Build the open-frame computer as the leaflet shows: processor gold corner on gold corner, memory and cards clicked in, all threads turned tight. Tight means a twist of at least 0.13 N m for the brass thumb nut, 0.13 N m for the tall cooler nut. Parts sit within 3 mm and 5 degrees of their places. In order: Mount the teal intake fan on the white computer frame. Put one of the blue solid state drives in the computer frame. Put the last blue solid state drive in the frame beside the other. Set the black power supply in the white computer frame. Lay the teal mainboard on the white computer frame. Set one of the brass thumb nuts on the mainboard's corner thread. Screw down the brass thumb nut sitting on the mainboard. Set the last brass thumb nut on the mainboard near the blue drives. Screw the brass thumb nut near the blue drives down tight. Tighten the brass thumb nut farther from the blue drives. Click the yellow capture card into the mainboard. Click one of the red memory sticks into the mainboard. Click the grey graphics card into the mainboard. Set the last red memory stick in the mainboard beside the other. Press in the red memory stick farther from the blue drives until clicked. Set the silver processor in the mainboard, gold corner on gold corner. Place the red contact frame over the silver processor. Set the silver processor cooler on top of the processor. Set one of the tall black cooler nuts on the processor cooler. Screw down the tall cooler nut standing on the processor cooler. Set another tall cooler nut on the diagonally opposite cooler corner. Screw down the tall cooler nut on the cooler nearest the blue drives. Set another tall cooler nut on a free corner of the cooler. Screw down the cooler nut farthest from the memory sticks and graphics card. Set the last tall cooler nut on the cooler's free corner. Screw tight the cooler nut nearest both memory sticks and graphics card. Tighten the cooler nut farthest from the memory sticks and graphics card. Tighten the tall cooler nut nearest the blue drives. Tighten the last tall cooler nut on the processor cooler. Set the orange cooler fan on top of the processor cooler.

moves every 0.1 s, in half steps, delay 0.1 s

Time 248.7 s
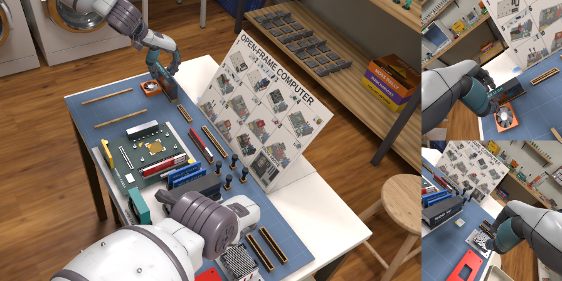C548 R525686346500600499573501568010t521536654i524579654m509554593e435601244 L473712514499600500414499449039t521471653i533412655m509412654e351605529

Lt500498500i500502500m500501500
Lt500495500i500505500m500504500
Li500505500
Lt500496500i500506500m500504500
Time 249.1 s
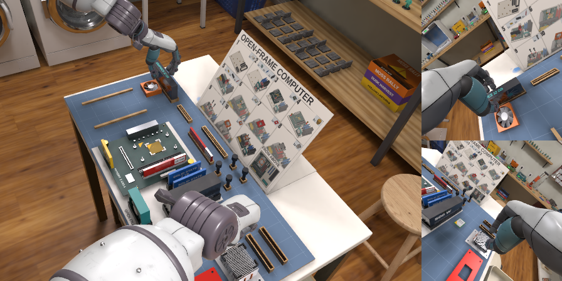C548 R525686346500600499573501568010t521536654i524579654m509554593e435601244 L473712514499600500414499449033t522468653i533416655m509414654e351605529

Lt500497500i500506500m500504500
Lt500497500i500506500m500504500
Lt500497500i500506500m500504500
Lt500497500i500500499m500504500
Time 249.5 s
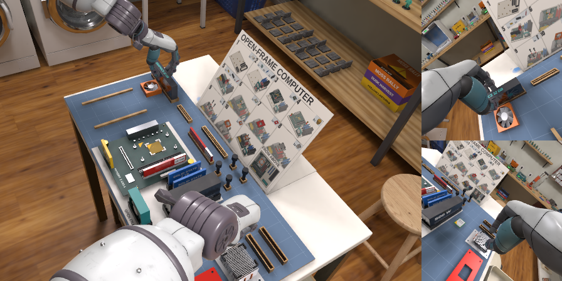C548 R525686346500600499573501568010t521536654i524579655m509554593e435601244 L473712514499600500414499449023t522464653i534422655m509420654e351605529

Lt500501500m500504500
Lm500504500
Lt500494498i500504499m500502499
Lt502479494i499511497m500508496
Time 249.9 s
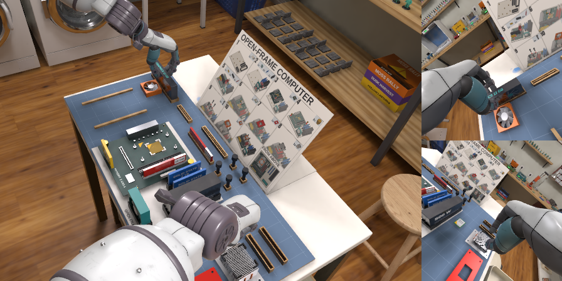C548 R525686346500600499573501568010t521536654i524579655m509554593e435601244 L473712514499600500414499449023t522465653i534421654m509423654e351605529

Lt503466488i498517495m499514493
Lt504464486i497518494m499517492
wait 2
Li497519493
hold
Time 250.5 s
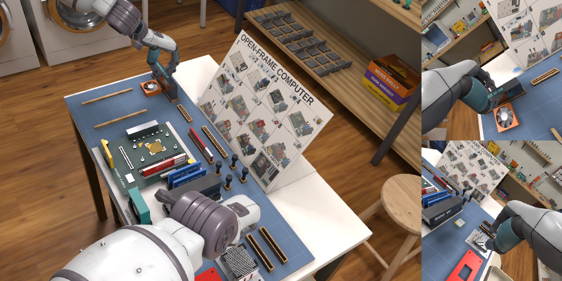C548 R525686346500600499573501568010t521536654i524579655m509554593e435601244 L473712514499600500414499449017t522461652i533423654m509423654e350605529

hold
L500486500
L499470498
L499446490
L494432473e488464501
L487438441e495460497
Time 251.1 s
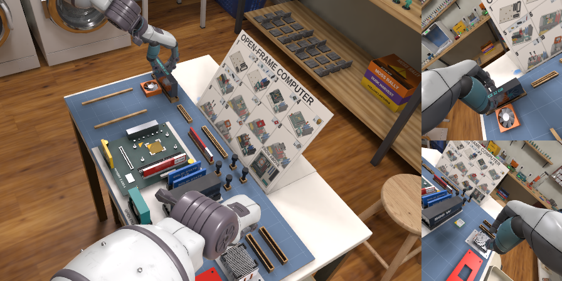C548 R525686346500600499573501568010t521536654i524579655m509554593e435601244 L473707513499600500414499449017t522461652i533423654m509423654e349603530

L480458410500502500500e505474494
L473480385e514486492
L471486373e525488486
L469486367e534490482
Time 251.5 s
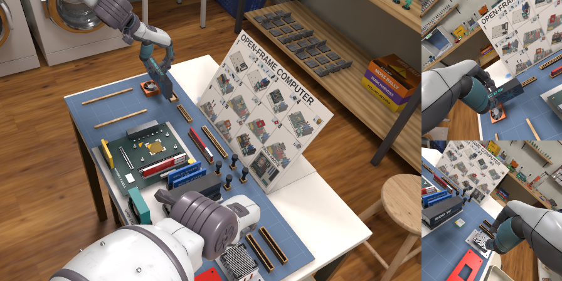C548 R525686346500600499573501568010t521536654i524579655m509554593e435601244 L468697493500600500414500450017t522461652i533423654m509423654e351597528

L468488368e545488474
L467490366e552492470
L469488365e558490464
L469488365e566492456
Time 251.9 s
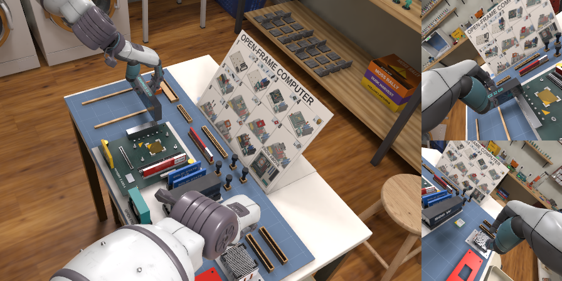C548 R525686346500600499573501568010t521536654i524579655m509554593e435601244 L462694465500600500414500450017t522461652i533423654m509423654e361595522

L469488367e569490451
L468490370e572494446
L470492375e574496439
L474498397501500502500e563502446
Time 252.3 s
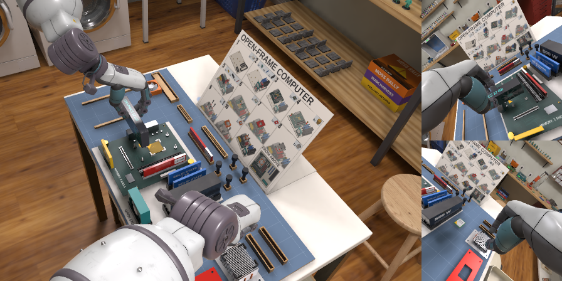C548 R525686346500600499573501568010t521536654i524579655m509554593e435601244 L457692440500600500414500450017t522461652i533423654m509423654e372594515

L481506422e550508456
L489534455e535522471
L495554483e521536486
L498554499e511534495
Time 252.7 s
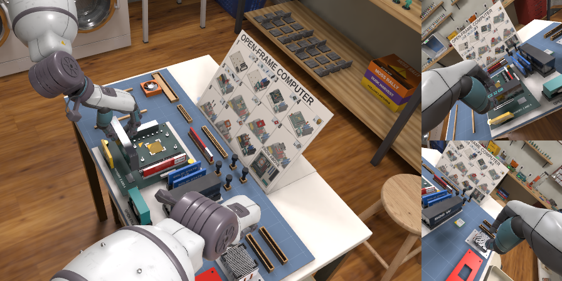C548 R525686346500600499573501568010t521536654i524579655m509554593e435601244 L453697423500600501414500450017t522461652i533423654m509423654e384598505

L500536500e506522498
L499518498e504512499
L500502500
hold
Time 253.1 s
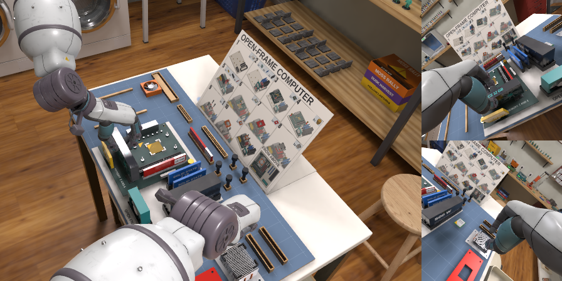C548 R525686346500600499573501568010t521536654i524579655m509554593e435601244 L453703422500600500414500450017t522461652i533423654m509423654e386601504

hold
hold
L501500502496500499500
L501500502491500498500
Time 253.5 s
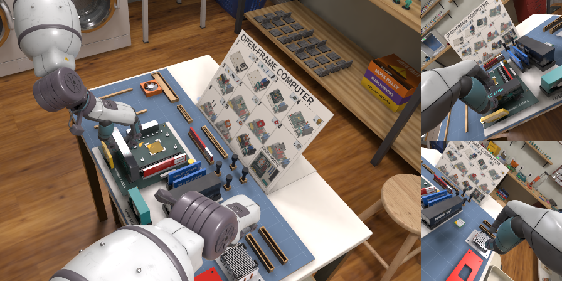C548 R525686346500600499573501568010t521536654i524579655m509554593e435601244 L453703423500600500414500450017t522461652i533423654m509423654e385601505

hold
hold
hold
hold
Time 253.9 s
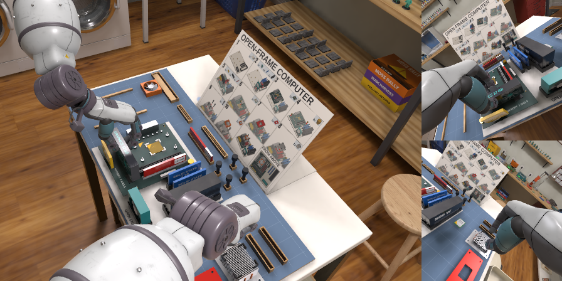C548 R525686346500600499573501568010t521536654i524579655m509554593e435601244 L453704423500600496414498450017t522461652i533423654m509423654e384602507

hold
hold
hold
L500500500
L501504498499502498500
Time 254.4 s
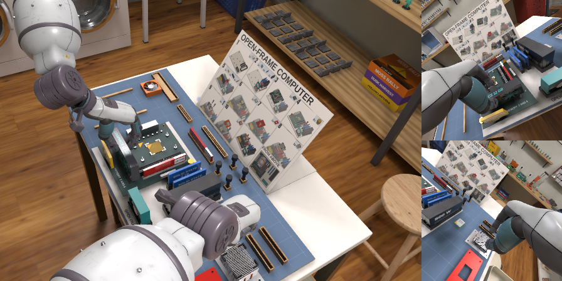C548 R525686346500600499573501568010t521536654i524579655m509554593e435601244 L453704423500600496414498450017t522461652i533423654m509423654e384602507

L501506498
L500508500
L500508500
L500510500
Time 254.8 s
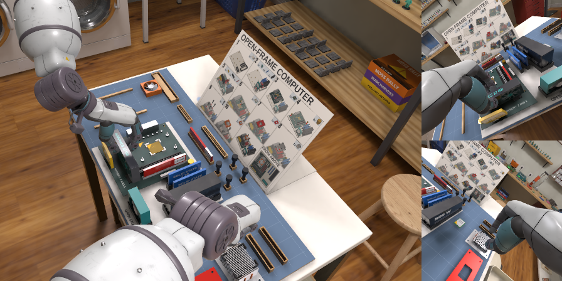C548 R525686346500600499573501568010t521536654i524579655m509554593e435601244 L453705422501600496413499450017t522461652i533423654m509423654e384604507

hold
L500506500
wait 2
L500506500t504466487m499516494
L500510500
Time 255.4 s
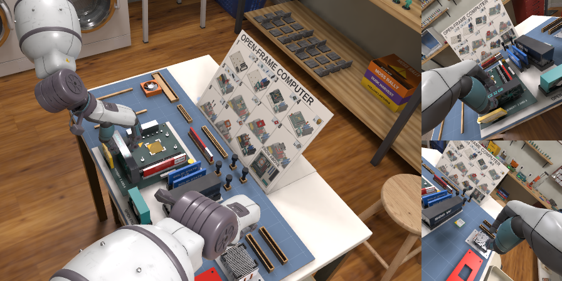C548 R525686346500600499573501568010t521536654i524579654m509554593e435601244 L453706422501600496413499450017t522461652i533423654m509423654e384605507

L502516499e505504494
L502520499
Lt504465486i498518494m498515493
hold
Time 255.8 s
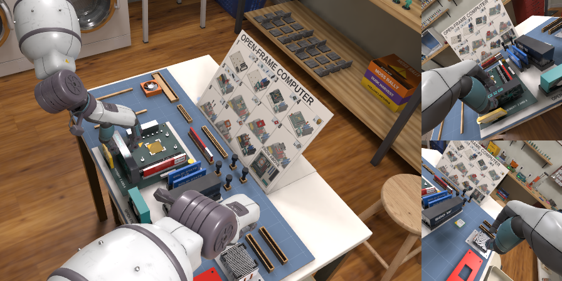C548 R524686346500600499573500568010t521536654i524579655m509554593e435600244 L453707423501600496413500450017t522461652i533424654m509424654e384604506

L502512499
L500504500
L500500500
L502496499
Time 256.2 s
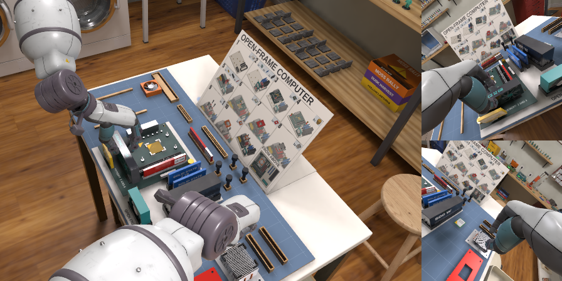C548 R525686346500600499573501568010t521536654i524579655m509554593e435600244 L453706423501600496413499450017t521461653i534424654m508424654e384604507

L502494499
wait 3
L502500499t502482494i498509497m500508497
Lt500499500i500501500m500501500
L504502501t500501500i500499500m500499500
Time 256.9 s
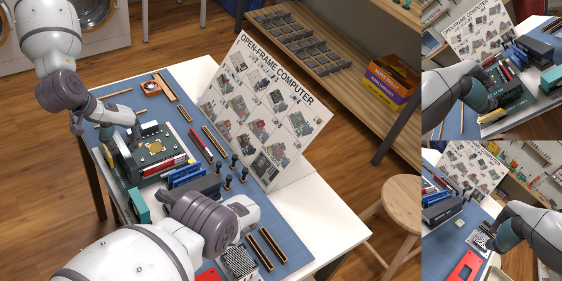C548 R525686346500600499573501568010t521536654i524579654m509554593e435600244 L453706423501600496413499450017t521461653i534424654m508424654e384605507

L504502501
L502502501t500499500i500499500m500499500
Lt501499500i500498500m500498500
Lt501503499i500495500m500495500
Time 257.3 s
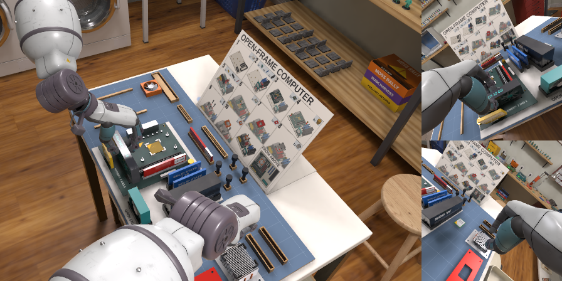C548 R525686346500600499573501568010t521536654i524579655m509554593e435600244 L453706423501600496413499450022t521465653i534422655m508423654e384605507

Lt501503499i500494500m500495500
Lt501503499i500496500m501496500
Lt500502500
L500498500t500500501
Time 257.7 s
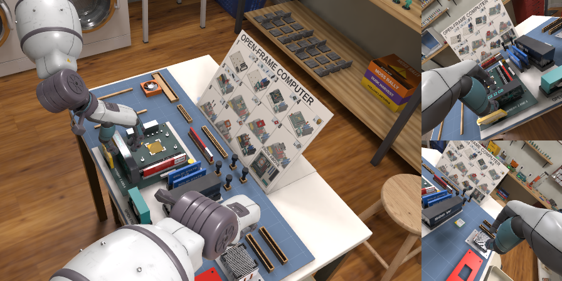C548 R525686346500600499573501568010t521536654i524579654m509554593e435600244 L454707423501600496413499450031t522468652i534417655m509417654e384605507

L500486500
L500472500e496476501
L500464500
L499466498
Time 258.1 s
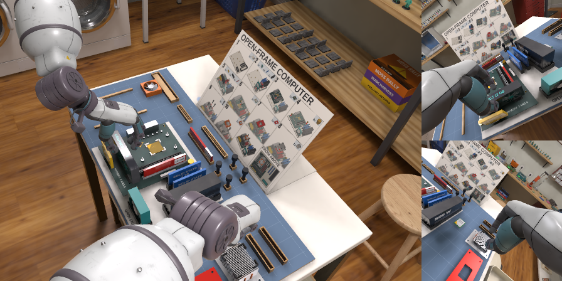C548 R525686346500600499573501568010t521536654i524579655m509554593e435600244 L454704423501600496413499450031t522468653i534417655m509417654e383603507

L499480498
L500492500
hold
hold
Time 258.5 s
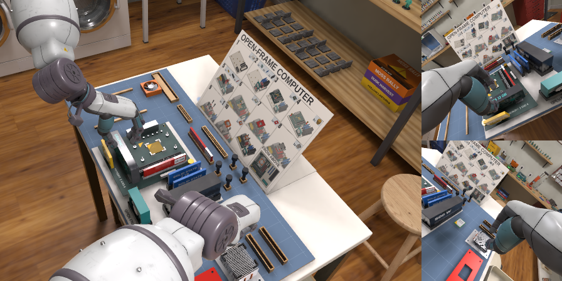C548 R525686346500600499573501568010t521536654i524579654m509554593e435600244 L454699423501600496413499450031t522468653i534417655m509417654e382600507

Li500499500
Lt499505501i499493502m499504498
Lt499518502i496478503m498519484
Lt500534501i492465501m498525464
Lt501539498i494464497m500523450
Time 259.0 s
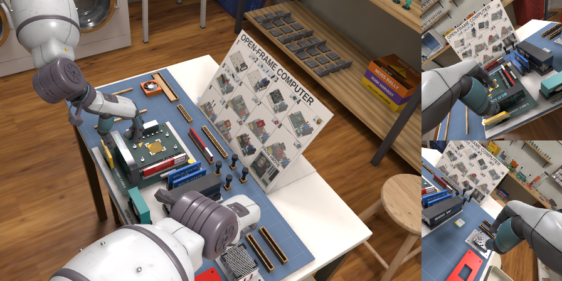C548 R525686346500600499573501568010t521536654i524579654m509554593e435600244 L454699423501600496413499450043t521479655i531402658m507430644e382600507

Lt501529496i493476495m501510458
Li494489496m501504480
Li496496498m501501493
Lm500500496
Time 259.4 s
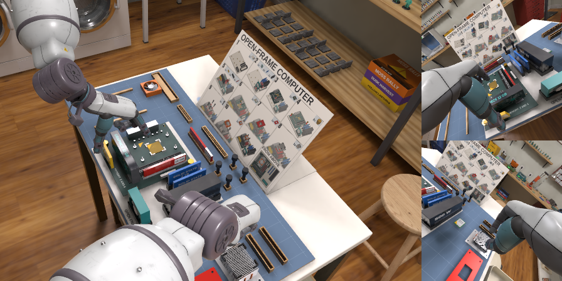C548 R525686346500600499573501568010t521536654i524579655m509554593e435600244 L454699423501600496413499450084t522513652i522371653m508447597e382600507

hold
L500498500t500492502i500509502m500499498
L500496500t500489502i500512502
L500492500t500487501i500514501
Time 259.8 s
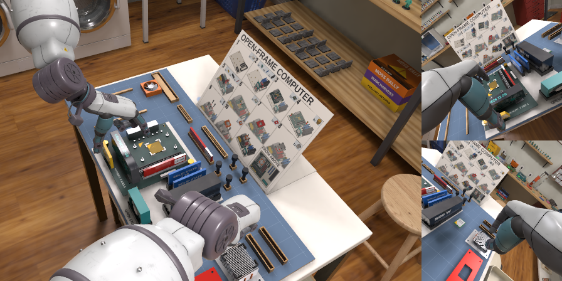C548 R525686346500600499573501568010t521536654i524579654m509554593e435600244 L454699423501600496413499450075t522508653i522378654m508446593e382599507

L500486500t499488500i499512500
L500478500t499490500i499511500
L502470501t500490500i500510499e496476501
L507466504t500491499i500510493e496472499
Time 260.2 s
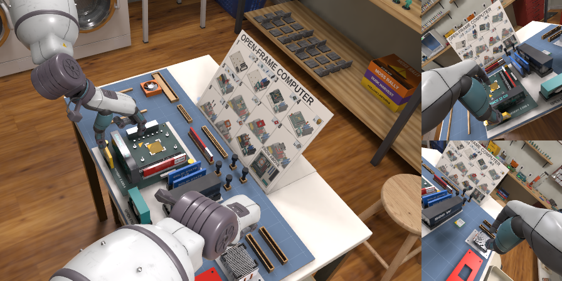C548 R525686346500600499573501568010t521536654i524579654m509554593e435601244 L454694423501600496413499450054t521494653i521393654m508446593e382597508

L516468504t501490492i502510487
L523474508t502489486i503510483
L528490511502498499500t502490484i503509488
L537498514t501494488i502509494
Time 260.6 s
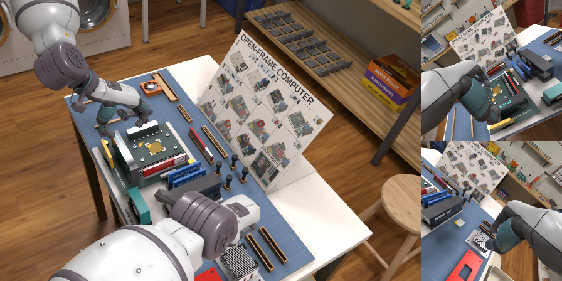C548 R524686346500600499573501568010t521536654i524579655m509554593e435601244 L458689425501600497413500450032t523479641i524408637m508446593e381594507

L544506516502496499500t500494493i501509499e510500491
L549514519t500492496i501510499e513504488
L556518519501496498500t501490498i501506499e515508487
L558522521501496498500i501505500
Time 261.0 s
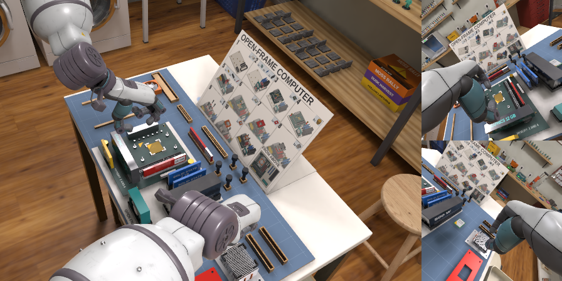C548 R525686346500600499573501568010t521536654i524579655m509554593e435600244 L467691428501600498414500448020t524472634i526418635m508446593e383594506

L562518521503496497500t500494500
L561522522t500502500i500501500
L561520522501496498500t500498498i501507497m500500498e520514482
L561518524501496498500t500501500i500501500m500500499e522512477
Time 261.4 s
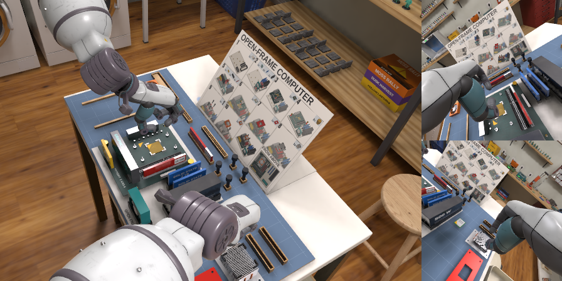C548 R525686346500600499573501568010t521536654i524579655m509554593e435601244 L482696434502600500416501446013t524467633i526422635m508445593e388599501

L561520522503496497500t500497501i500499501m500500501e522516477
L561520522503496497500t500500501i499498501m500500501e522522477
L561522522501496498500t501493498i501506498m500500498e519522480
L561520522501496498500t500499500i500499500m501500500e520520477
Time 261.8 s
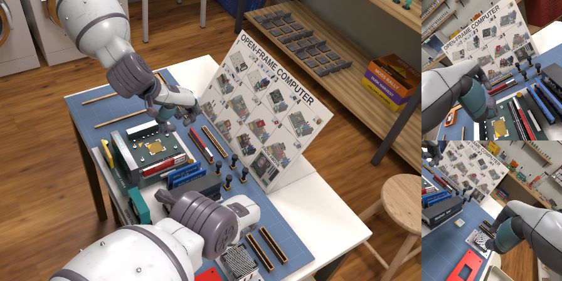C548 R525686346500600499573501568010t521536654i524579655m509554593e435601244 L495701439503600501418503443009t524464633i526423635m508446592e393602496

L554518522t500499500i500499500m500500501e522518475
L547518518503498497500t499500501i499496501
L540516515503498497500
L531524512
